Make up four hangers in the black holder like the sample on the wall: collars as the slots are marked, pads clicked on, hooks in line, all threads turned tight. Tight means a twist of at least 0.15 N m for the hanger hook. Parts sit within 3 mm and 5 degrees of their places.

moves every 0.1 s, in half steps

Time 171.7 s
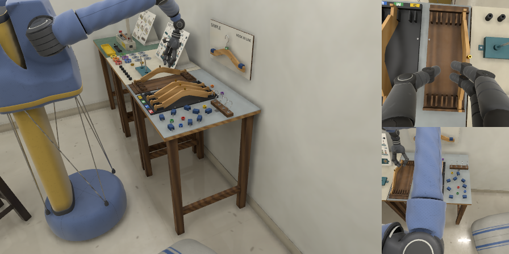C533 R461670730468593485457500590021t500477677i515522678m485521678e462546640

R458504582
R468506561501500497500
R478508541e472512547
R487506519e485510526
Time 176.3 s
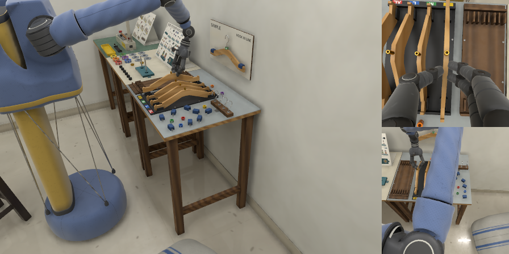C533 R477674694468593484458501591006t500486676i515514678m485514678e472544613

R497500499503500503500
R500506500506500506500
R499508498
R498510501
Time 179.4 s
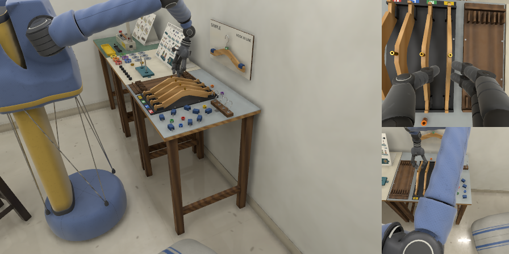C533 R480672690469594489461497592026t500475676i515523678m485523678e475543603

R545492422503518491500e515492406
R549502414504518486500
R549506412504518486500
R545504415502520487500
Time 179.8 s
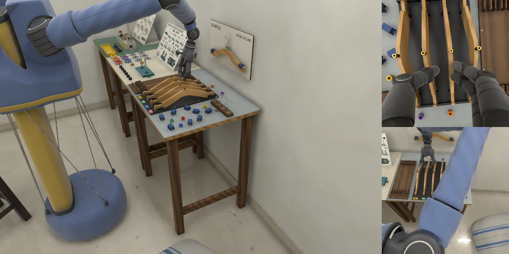C533 R490672672476597496473497596026t500475676i515523678m485523678e478542581

R547506415502520487500e502502413
R548506416502518487500
R547506415499518485500
R547506415499520485500
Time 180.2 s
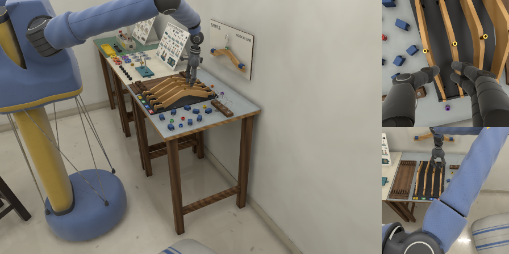C533 R501674654485599500487498599026t500475676i515523678m485523678e477542561

R548506416499520485500
R546512417499518485500e497534421
R545518420497518486500e496538425
R541532427498516488500
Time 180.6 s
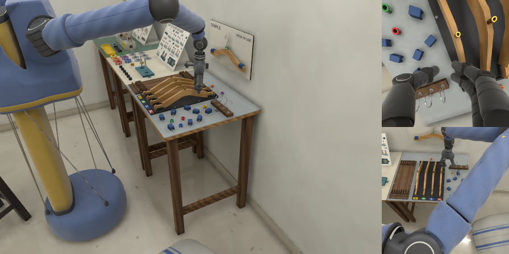C533 R512677635495600501501499600026t500475676i515523678m485523678e476547544

R532544443499512490500
R518548465498508494500
R508544485499504496500
R501528497
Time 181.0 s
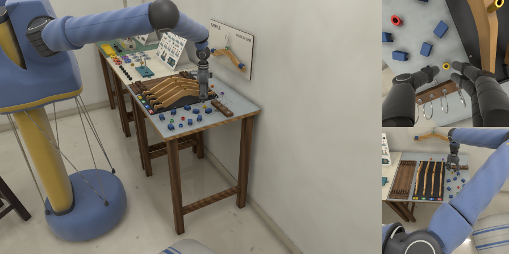C533 R518687626499600500508500600026t500475676i515523678m485523678e476553538

hold
hold
hold
hold
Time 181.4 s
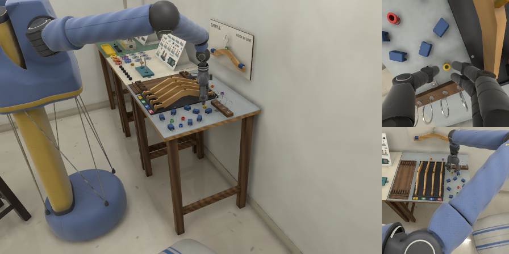C533 R518689626500600500508500600026t500475676i515523678m485523678e476554538

hold
hold
R497496503
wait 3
R498498501
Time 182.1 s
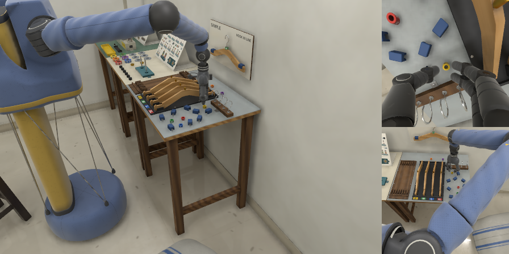C533 R518689627500600500508500600026t500475676i515523678m485523678e476554538

R500502500
R500506500
R501508502e503504509
R501506502
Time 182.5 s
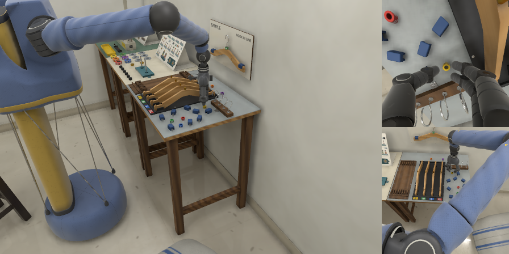C533 R518691627500600500508500600026t500475676i515523678m485523678e477555539

R501506502
R500508500
R498508501
R498508501
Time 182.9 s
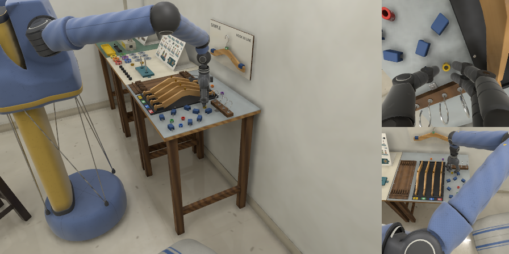C533 R519693627500600500508500600026t500475676i515523678m485523678e477556540

R496508501
R496508501
R496508501
R498508501
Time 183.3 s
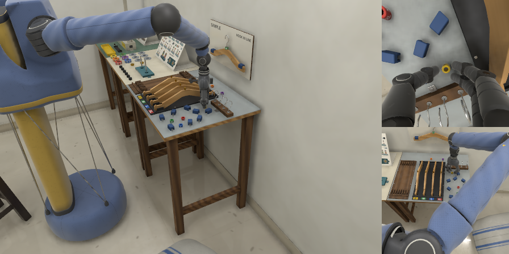C533 R519695627500600500508500600026t500475676i515523678m485523678e477557540

R498508501
R498508501
R498508501
R498506501
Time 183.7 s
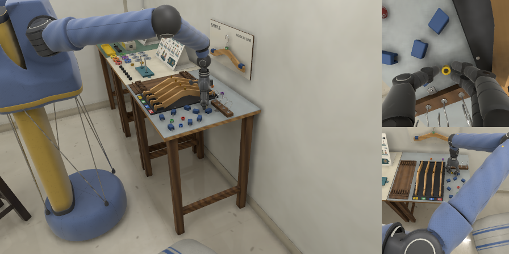C533 R519698627500600500508500600026t500475676i515523678m485523678e478559541

R496506501
R496506501
R498496501i500501500
hold
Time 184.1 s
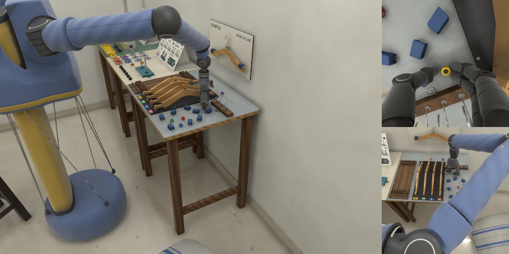C533 R519698627500600500508500600026t500475676i515523678m485523678e478559541

hold
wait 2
Rm500501500
Rt500504500i500495500m500496500
hold
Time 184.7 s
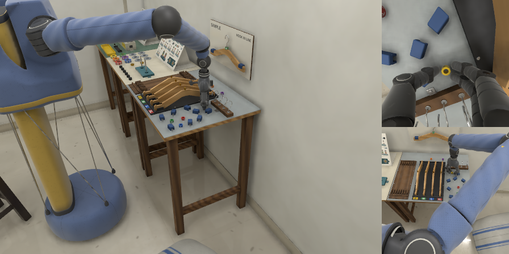C533 R519698627500600500508500600022t500477676i515521678m485522678e478559541

Rt500504500m500495500
Rt500504500i500495500m500495500
Rt500504500i500495500m500495500
Rt500504500i500495500m500495500
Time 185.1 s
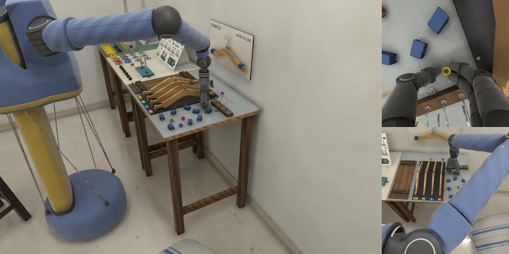C533 R519698627500600500508500600013t500481676i515516678m485517678e478559541

Rt500499500i500495500m500501500
R496498499t500501500i500499500m500499500
Rt500507497i500496498m500494498
Rt500513495i500493496m500490496
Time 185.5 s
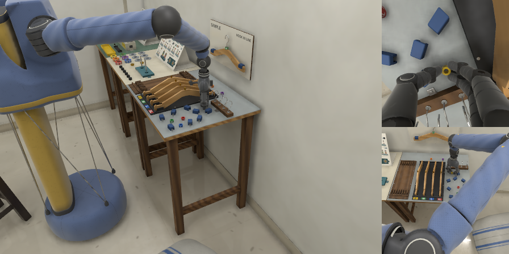C533 R519698627500600500508500600010t500482676i515513678m485516678e478559541

R498494501
R498482501t500510497i500495498
R498466501
R495452504
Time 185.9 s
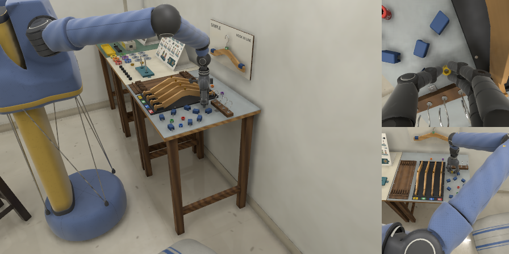C533 R519694626500600500508500600009t500483676i515513677m485516678e477558540

R491440509t500509496
R480426523e494462508
R467418541t500511495i500494497m500490496e496456518
R449426561t500512495i500492497m500489496e500464532
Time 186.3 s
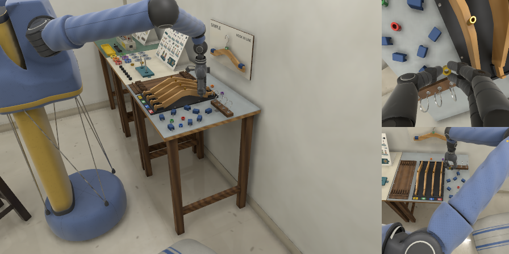C533 R514678633500600501508499600009t500483676i515513677m485516678e476550540

R436446574t500513494m500487495e504476545
R431462582i500491497e507482559
R427468584e507486559
R427470585e507490565
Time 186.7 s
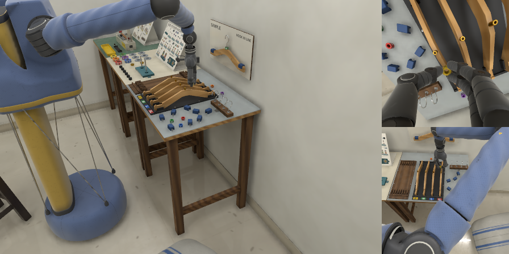C533 R499671650500600500508500600008t500484675i515513677m485516678e477544551

R427472585e506490568
R425472586e505490570
R425472586e503490571
R429470585500502500500e500490576
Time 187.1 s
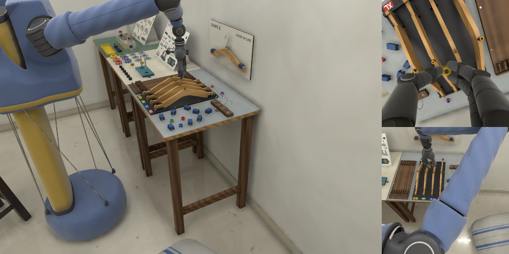C533 R484665669500600500508500600008t500484675i515513677m485516678e477541566

R429472583e498490575
R430474580e496492575
R436480574e496496569
R450488559e497502554
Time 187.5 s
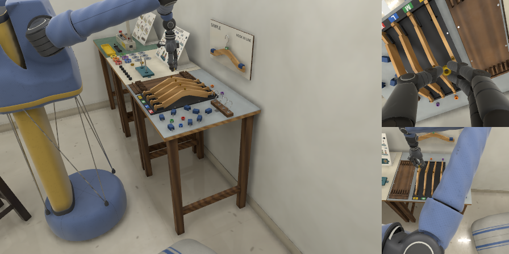C533 R470660686500600500509500600008t500484675i515513677m485516678e476538583

R465498541e498506539
R482500521
hold
hold
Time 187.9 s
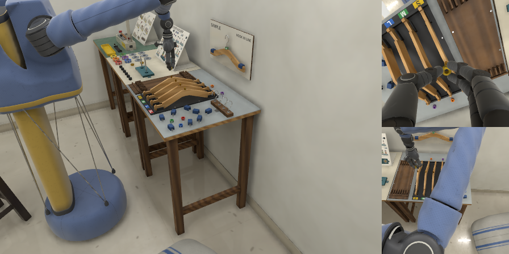C533 R467661689500600500509500600008t500484675i515513677m485516678e476538588

hold
R496516499505498496500
R497536499510500492500
R499542496
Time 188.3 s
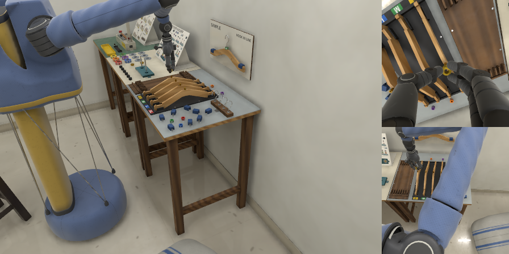C533 R468666689503600504509496600008t500484675i515513677m485516678e477541586

R499534498503500497500
R496526501
R496518501502500499500
R496514499
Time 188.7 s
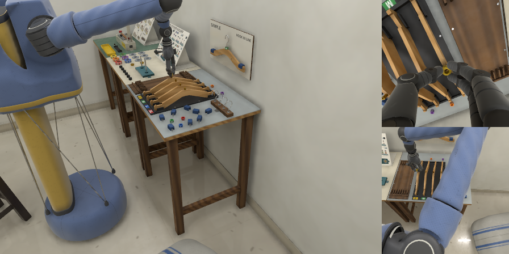C533 R468672689503600505508495600008t500484675i515513677m485516678e478545586

R497514499
R498514501
R496512501e500506506
R496506501e499502504
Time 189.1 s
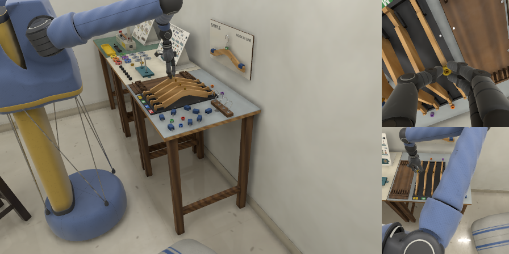C533 R468675689503600505508495600008t500484675i515513677m485516678e479547586

hold
hold
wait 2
Rt500506498i500496499m500493498
Rt500500501i500499500m500499500
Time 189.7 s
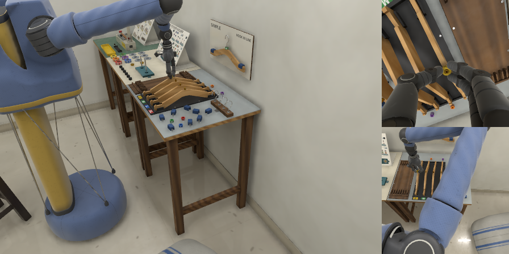C533 R468675689504600505508495599009t500483676i515513677m485516678e478547586

Rt500499500i500501500m500501500
Rt500498500i500503500m500503500
Rt500497499i500504500m500504500
Rt500494500i500508500m500506500
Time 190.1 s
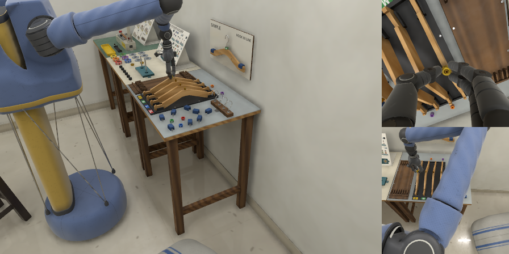C533 R468675689504600505508495599015t500480676i515516678m485519678e478547586

Ri500508500
hold
hold
hold
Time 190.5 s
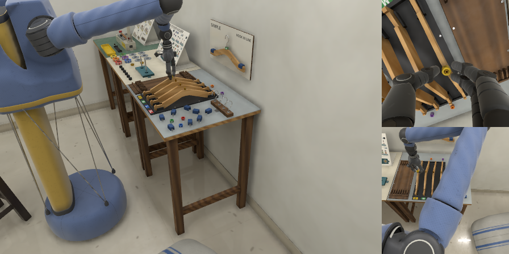C533 R468675689504600505508495599026t500475676i515523678m485524679e478547586

R498482501
R498456501
R501444485
R506456456498500501500
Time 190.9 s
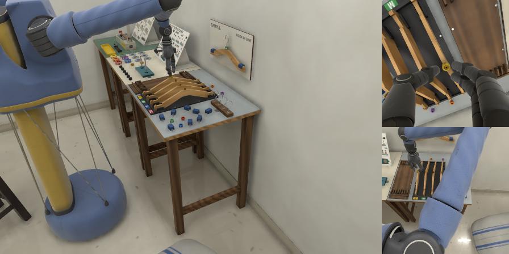C533 R468668688504600505508494599026t500475676i515524678m485524679e478543583

R513476426e499486433
R516496408e501498413
R519506401498500501500e500506405
R521512398496500501500e498512406
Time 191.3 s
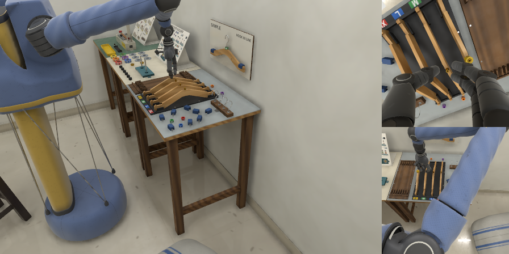C533 R472666669503600505508495600026t500475676i515524678m485524679e477541565

R519512399e494512407
R517514399496500501500e491514404
R519512399e487514403
R518512397497500503500e483516400
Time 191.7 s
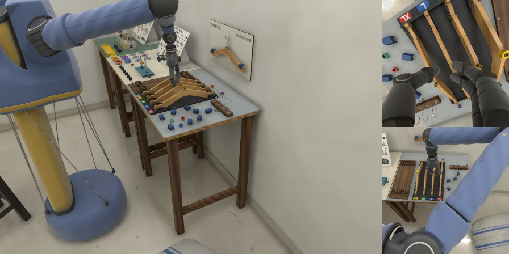C533 R476670647502600503508497600026t500475676i515524678m485524679e475543544

R520510396e479518399
R518514397e475518407
R519514399496500501500
R519512399
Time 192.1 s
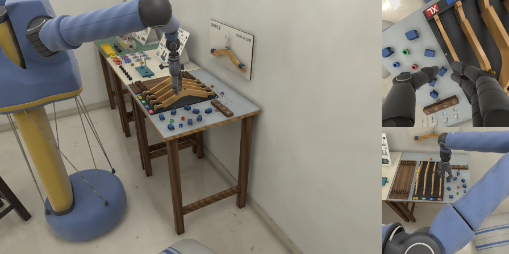C533 R481673624501600502508498600026t500475676i515524678m485524679e470547523

R519514401e466522412
R519520401e464522417
R516530410496500501500
R513546426
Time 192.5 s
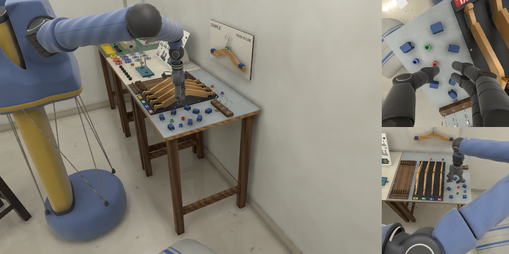C533 R485678603500600501508499600026t500475676i515524678m485524679e462552505

R510554448
R504550473
R497534491
R496512499
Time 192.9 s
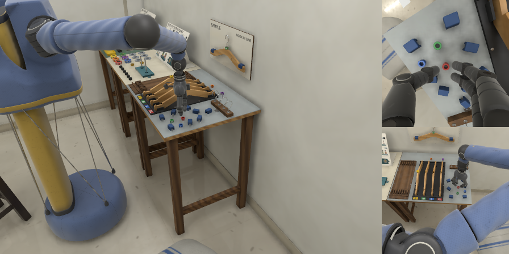C533 R486689595499600500508500600026t500475676i515524678m485524679e461558501

hold
R498496501
hold
hold
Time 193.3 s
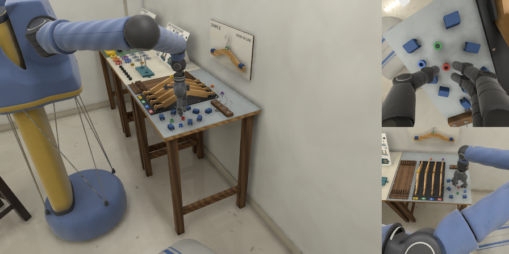C533 R486689595500600500508500600026t500475676i515524678m485524679e461558501

R504510501
R508522499e503534497
R506530500e505540496
R500530500
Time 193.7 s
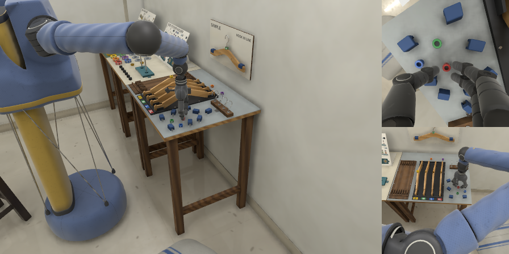C533 R488694595499600500508500600026t500475676i515524678m485524679e462563501

R499526503
R496522501
hold
hold
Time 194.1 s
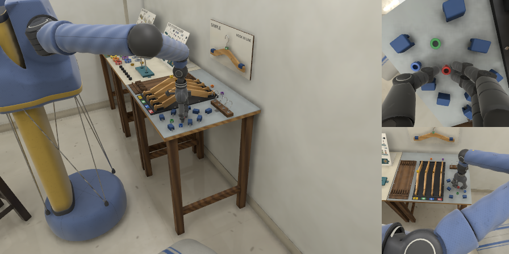C533 R488698595500600500508500600026t500475676i515524678m485524678e463565502

hold
R498500501t500503500i500497500m500495500
Rt500504500i500496500
Rt500504500i500496500m500495500
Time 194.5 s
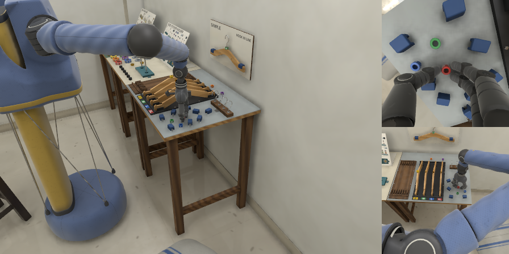C533 R488698595500600500508500600020t500478676i515521678m485521678e463566501

Rt500504500i500496500m500495500
Rt500504500i500496500m500495500
Rt500504500i500496500m500495500
Rt500504500i500496500m500495500
